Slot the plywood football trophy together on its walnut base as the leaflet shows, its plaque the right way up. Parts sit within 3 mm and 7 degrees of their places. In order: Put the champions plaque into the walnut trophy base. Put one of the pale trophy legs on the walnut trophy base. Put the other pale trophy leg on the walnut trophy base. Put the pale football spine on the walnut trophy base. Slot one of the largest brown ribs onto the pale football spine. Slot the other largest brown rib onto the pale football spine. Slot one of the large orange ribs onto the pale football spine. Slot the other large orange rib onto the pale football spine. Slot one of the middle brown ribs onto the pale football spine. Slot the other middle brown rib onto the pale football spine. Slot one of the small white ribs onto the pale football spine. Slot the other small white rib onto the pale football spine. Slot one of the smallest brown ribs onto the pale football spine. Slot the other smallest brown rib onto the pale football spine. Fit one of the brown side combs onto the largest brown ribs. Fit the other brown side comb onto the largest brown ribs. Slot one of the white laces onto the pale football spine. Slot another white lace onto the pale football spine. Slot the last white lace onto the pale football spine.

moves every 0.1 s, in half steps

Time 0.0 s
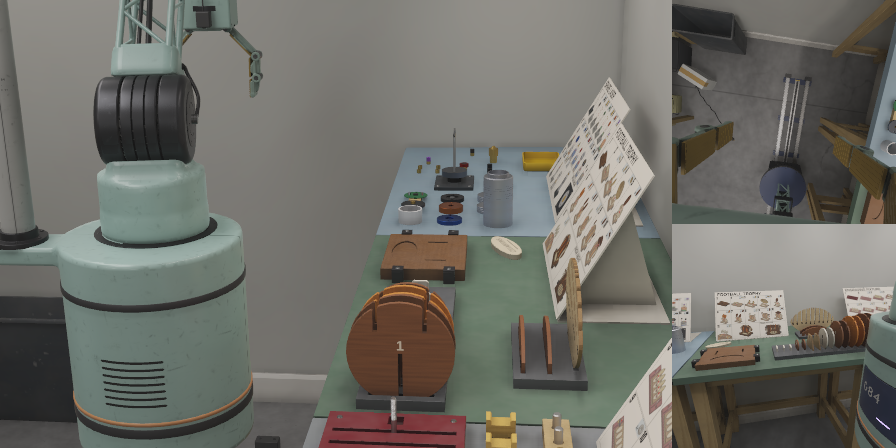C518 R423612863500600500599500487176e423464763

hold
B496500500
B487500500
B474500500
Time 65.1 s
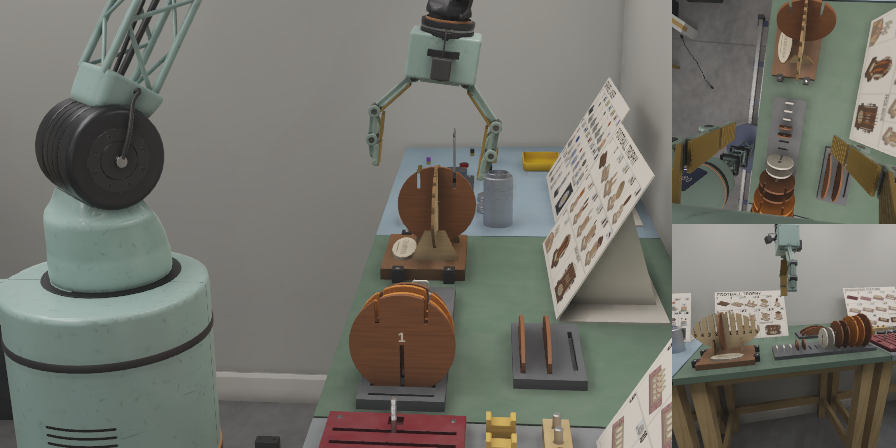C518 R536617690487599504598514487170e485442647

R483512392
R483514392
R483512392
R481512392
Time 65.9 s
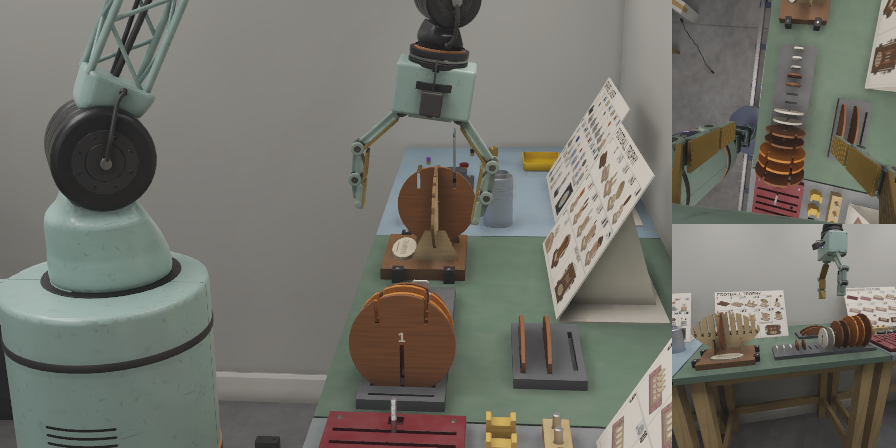C518 R528622643486599504598514487170e483436623

R481512392
R483512392
R481514392
R483528400
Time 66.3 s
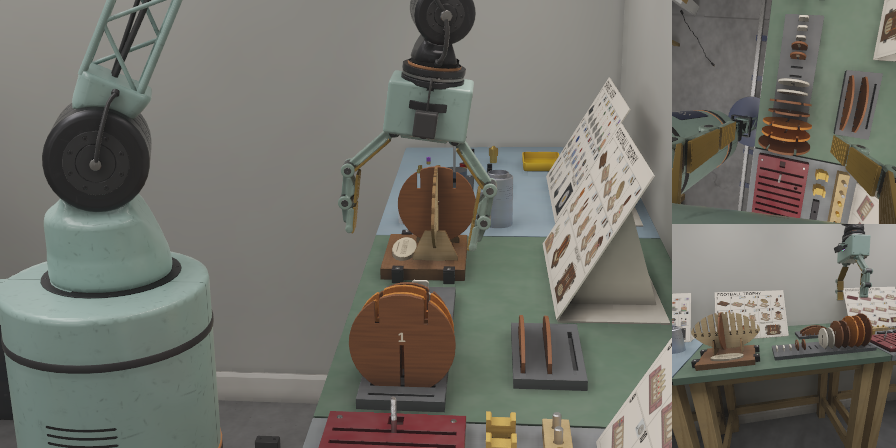C518 R524625620487599505598514487170e484435611

R484544411
R488570435
R490590458
R492602481
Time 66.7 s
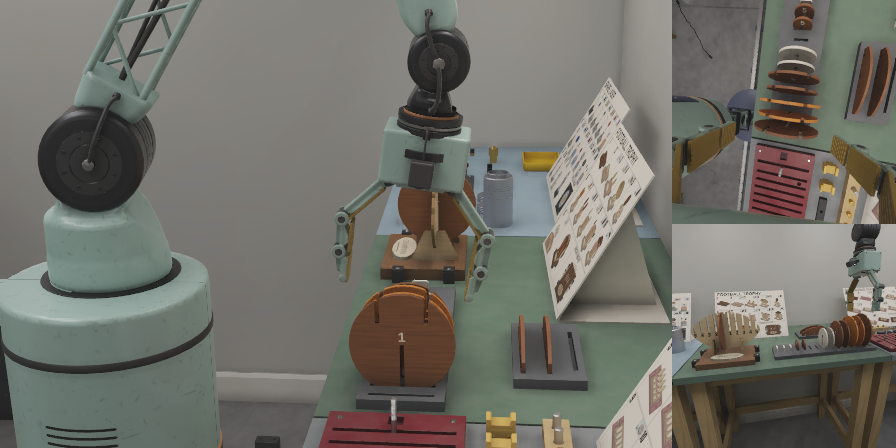C518 R521641608486599504598515487170e498442603

R493604496
R489596501
R491582502
R492554500
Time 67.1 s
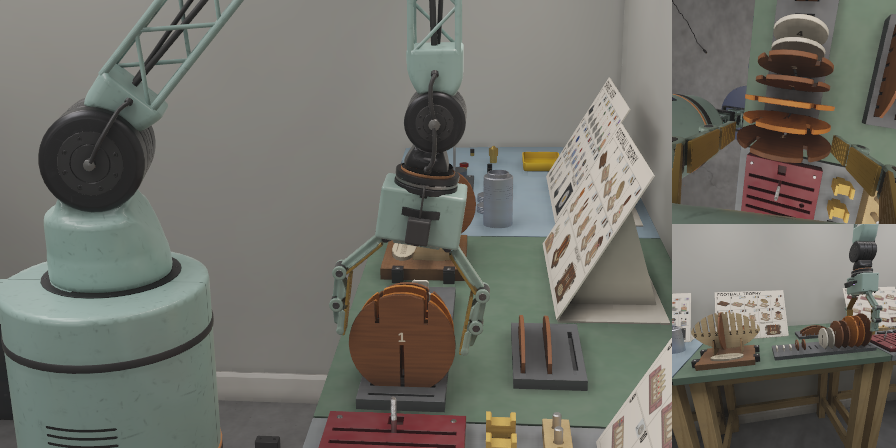C518 R519661608485599502598515487170e521458606

R496532499
R496514499
hold
hold
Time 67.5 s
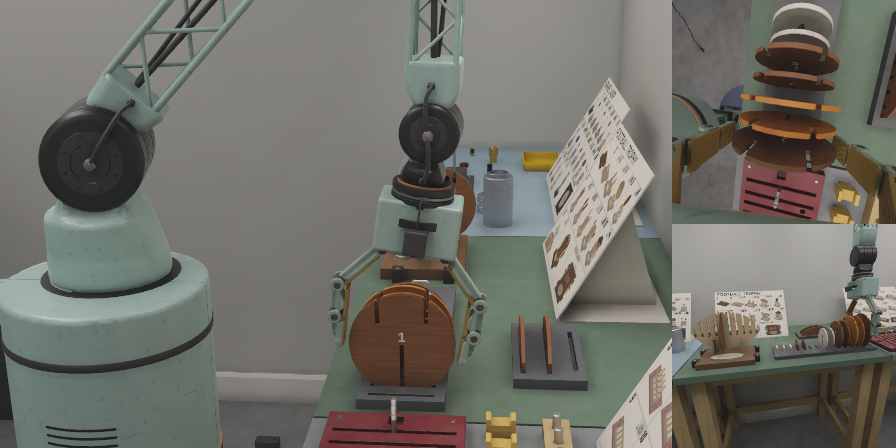C518 R519663608486599502598514487170e525462606

hold
hold
R500500500500500500460
R500500500500500500460
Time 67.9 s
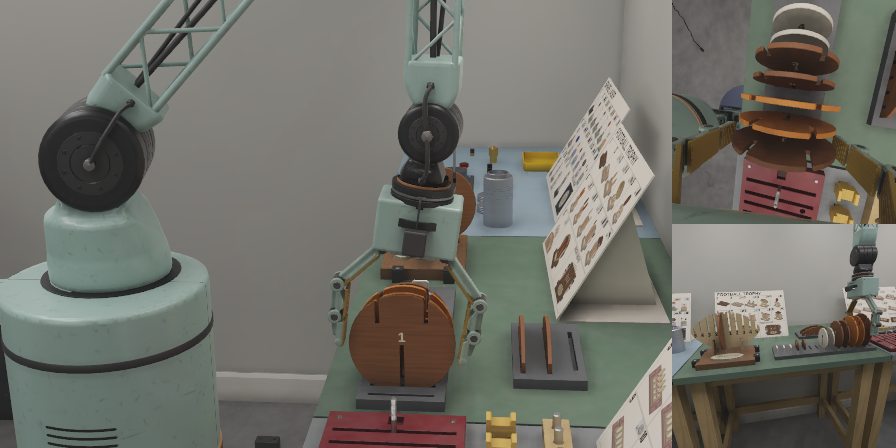C518 R519663608486599502598514487166e525462606

R500500500500500500460
R500500500500500500460
R500500500500500500490
R500500500500500500490
R500494500500500500490
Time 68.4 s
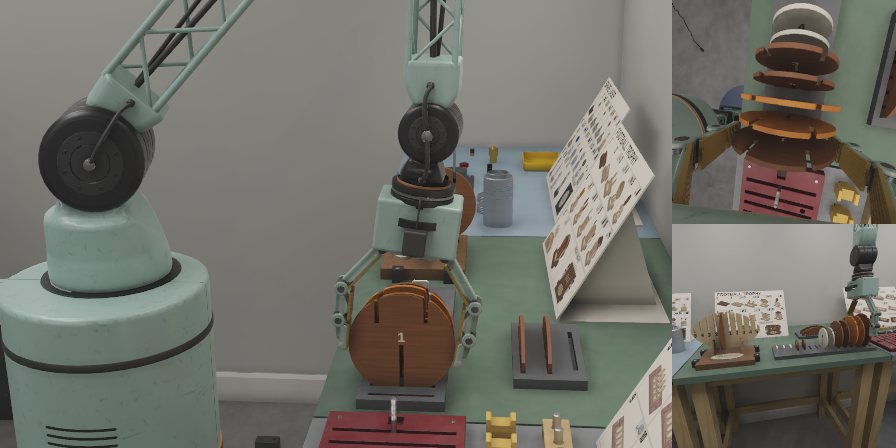C518 R519663608486599502598514487157e525462606

R500484500
R500462500
R500438500
R498418499
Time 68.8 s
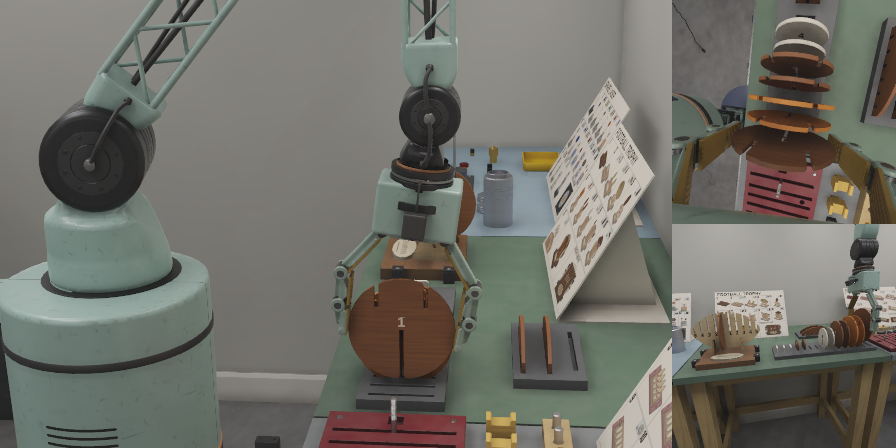C518 R519655608487599502598513487156e516454606

R500404500
R501396502
R500394506
R504398517
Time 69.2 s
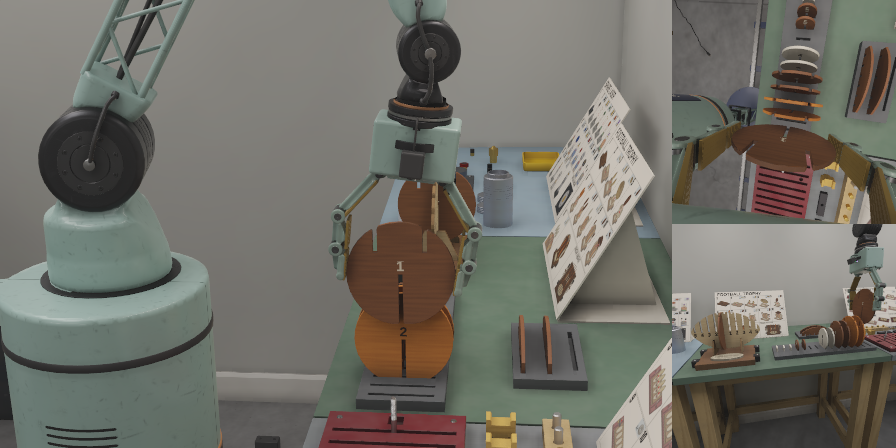C518 R519633608487599502598513487156e490438605

R506402539
R510418565
R515442586
R519462600
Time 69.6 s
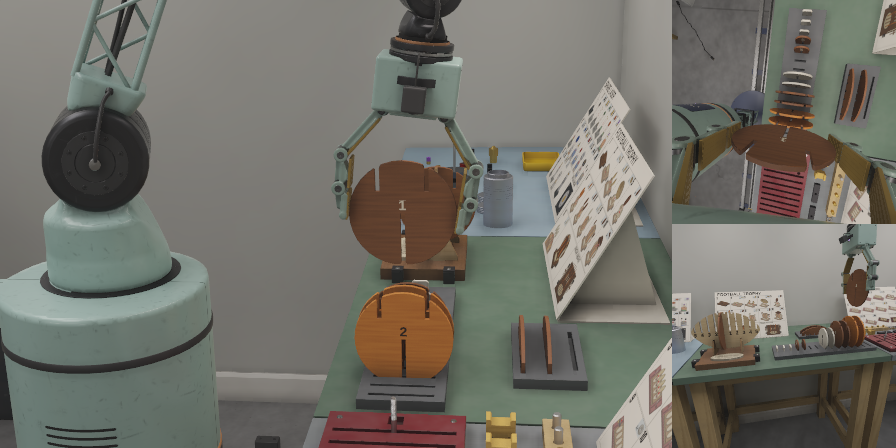C518 R521615621487599499598513486156e472430610

R519476608
R517484610
R519488610
R519488610
